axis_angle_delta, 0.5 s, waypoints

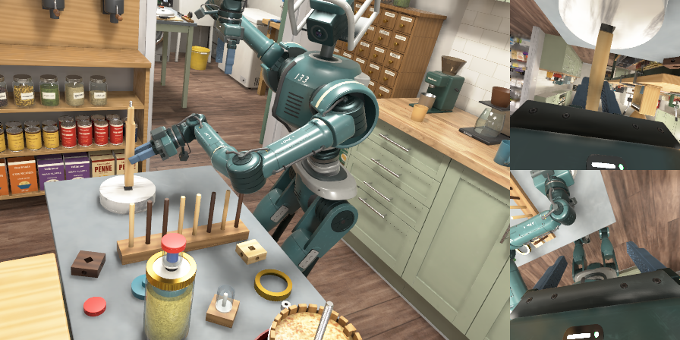R 316 -83 1211, 0 0 -100, 0 -100 0, 110. L 575 13 944, 89 7 -46, -8 100 0, 23. Base. Camera 637 1122 1518, -33 -82 -46, -94 29 16

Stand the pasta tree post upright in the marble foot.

right position: 0.0 0.0 0.0
left position: 0.0 0.1 -1.3; rotation: -0.06 -0.99 0.14 0.1; gripper: 0.0
base: 0.0 0.0 0.0
